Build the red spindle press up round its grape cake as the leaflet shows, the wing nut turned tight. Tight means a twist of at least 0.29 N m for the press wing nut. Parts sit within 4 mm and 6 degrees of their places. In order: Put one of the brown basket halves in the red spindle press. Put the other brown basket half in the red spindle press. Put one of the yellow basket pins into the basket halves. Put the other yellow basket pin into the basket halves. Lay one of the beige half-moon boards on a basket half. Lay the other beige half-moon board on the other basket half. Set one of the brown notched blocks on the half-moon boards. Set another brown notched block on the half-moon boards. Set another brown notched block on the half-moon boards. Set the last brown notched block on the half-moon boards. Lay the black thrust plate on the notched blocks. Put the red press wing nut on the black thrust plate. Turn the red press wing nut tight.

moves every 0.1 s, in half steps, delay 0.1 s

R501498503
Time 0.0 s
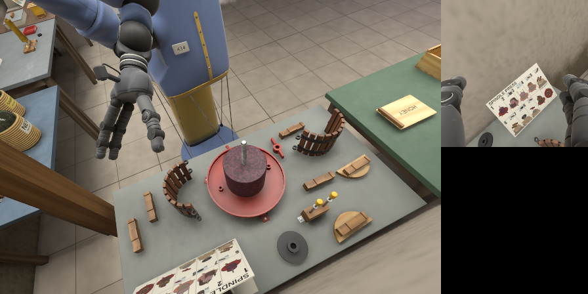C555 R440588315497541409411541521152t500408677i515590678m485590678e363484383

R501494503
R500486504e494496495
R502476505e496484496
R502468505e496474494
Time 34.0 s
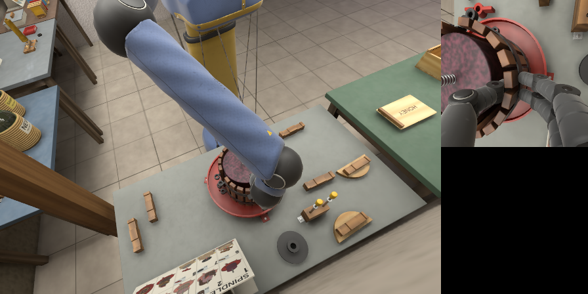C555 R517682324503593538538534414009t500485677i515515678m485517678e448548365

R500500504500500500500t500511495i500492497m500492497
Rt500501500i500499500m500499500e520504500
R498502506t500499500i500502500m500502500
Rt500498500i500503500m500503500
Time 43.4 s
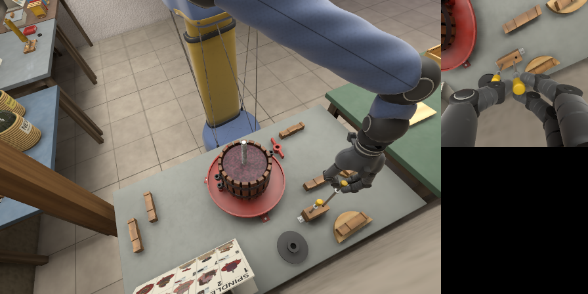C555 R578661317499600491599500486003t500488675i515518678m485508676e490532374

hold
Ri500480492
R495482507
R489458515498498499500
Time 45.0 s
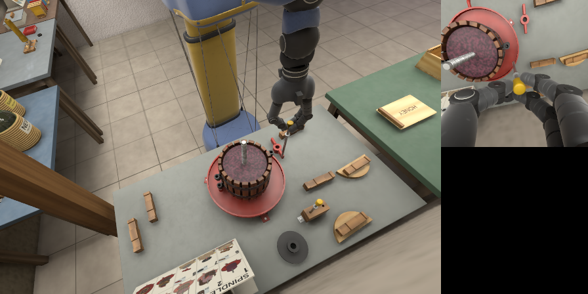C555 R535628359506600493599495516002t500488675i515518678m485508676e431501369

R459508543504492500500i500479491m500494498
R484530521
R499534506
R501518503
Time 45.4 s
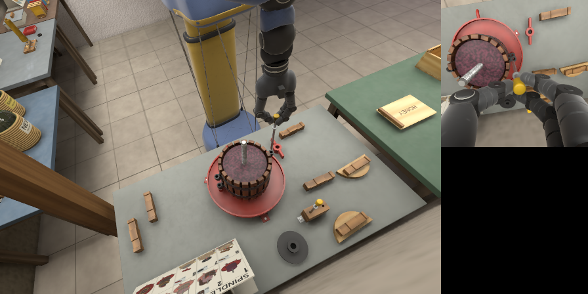C555 R530632365507600495598494520002t500488675i515518678m485508676e425503369

hold
hold
hold
hold
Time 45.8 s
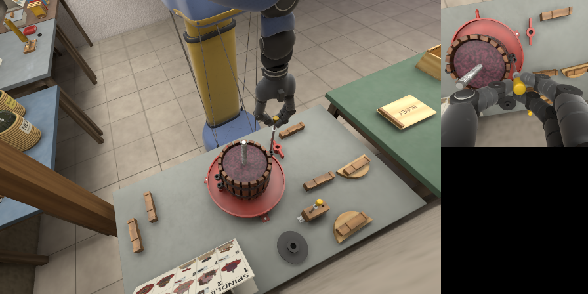C555 R529634365507600495598494519002t500488675i515518678m485508676e425505369

hold
R504504502
R503508503
R500508504501498498500
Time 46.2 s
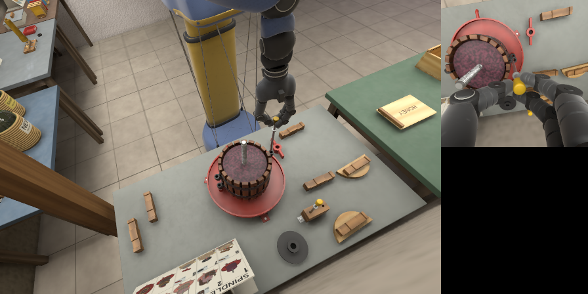C555 R530635365506600496598494519002t500488675i515518678m485508676e426505368

R500508504
R499508502t500517492i500478490m500495498
R501508503
R503508503
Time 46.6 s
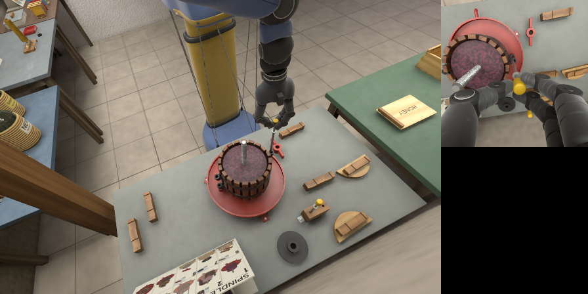C555 R530637365507600496598494520002t500488675i515518678m485508676e425507368

R503508503
R501508503e501508498
R500508504e501506498
R500508504e501508498
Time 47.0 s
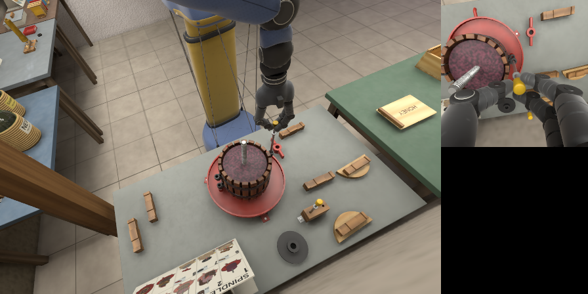C555 R530640365507600496598494520002t500488675i515518678m485508676e426508368

R500508504e501510498
R501508503e501510498
R501508503
hold
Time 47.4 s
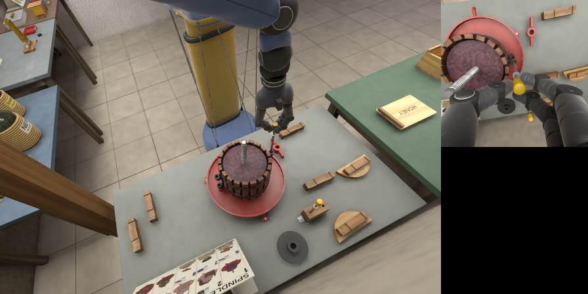C555 R530642365507600496598494520002t500488675i515518678m485508676e426509367

hold
hold
R500514504
R500528504500502500500
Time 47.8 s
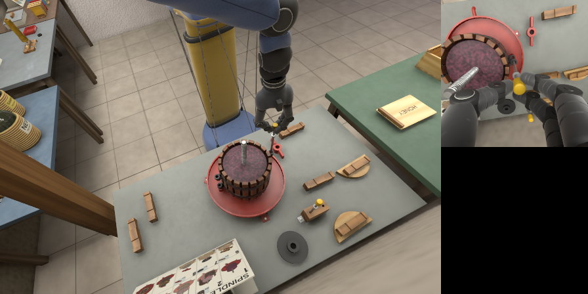C555 R530643365508600496598493520002t500488675i515518678m485508676e427510367

R499538502
R502536501i500477489m500496499
R501536503e511524496
R500536504
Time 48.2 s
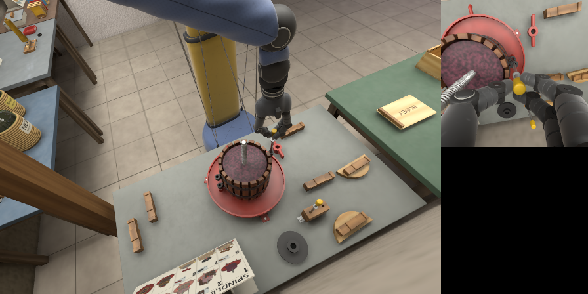C555 R530651365507600496598494519002t500488675i515518678m485508677e428515366

R500534504
R500536504
R499536502
R500536500
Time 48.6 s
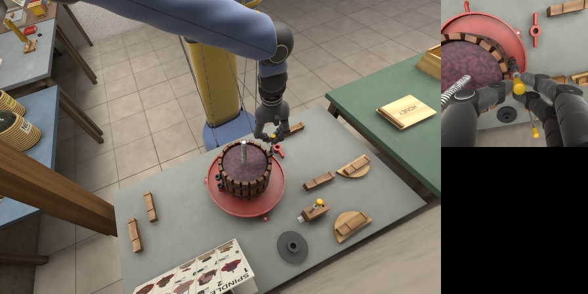C555 R530660365507600496598494519002t500488675i515518678m485508677e430520366

R501536503e510522498
R500536504
R499532502
R501526503
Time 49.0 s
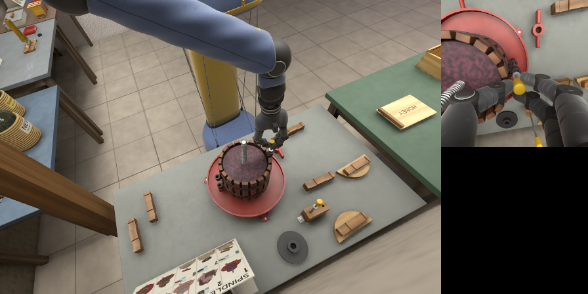C555 R530669365507600496598494520002t500488675i515518678m485508677e432526365

R501514503
hold
hold
hold
R501498503t500509496i500488495m500498499
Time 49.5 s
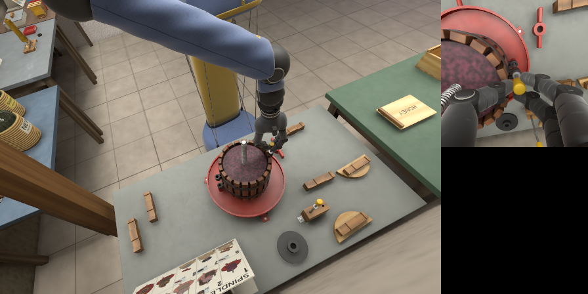C555 R530671365507600496598493519002t500488675i515518678m485508677e432527365

Rt500501500i500499500m500499500
Rt500498500i500501500m500502500
R501496503t500497500i500502500m500503500
Rt500496500i500503500m500505500
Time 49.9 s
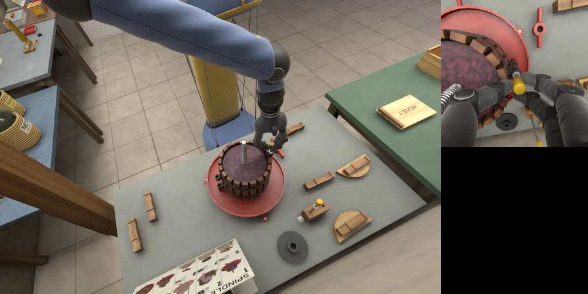C555 R530671364507600496598493519006t500486676i515521678m485508677e432527365

R500496504500502500500t500491500i500507500m500514501
Rt500491500i500508499m500516501
R501496503500500500500t500493501m500514501
Ri500501500m500506501
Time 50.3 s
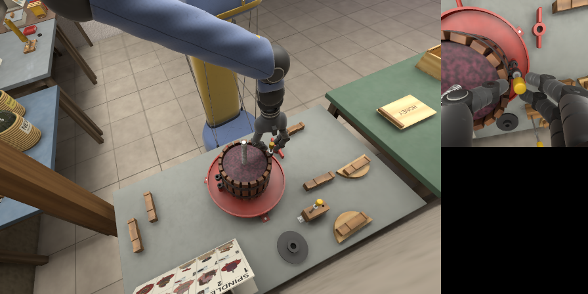C555 R530671365507600496598493519027t500477676i515528678m485523678e432527365

R501492503t500493501i500502501m500506501
R501470503t500493500i500501500m500504500
R505446498500502500500i500501500
R521438472500506500500e510466502
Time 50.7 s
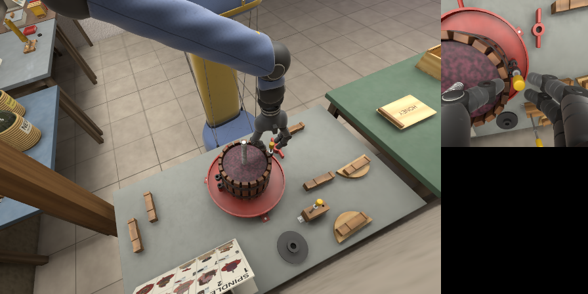C555 R530667364508600496598493519036t500471677i515530678m485528678e431526365

R537448446499512502500m500501500e537474501
R553468423497516503500e557492499
R560492413496520505500e571510498
R562504409497520503500e579518499
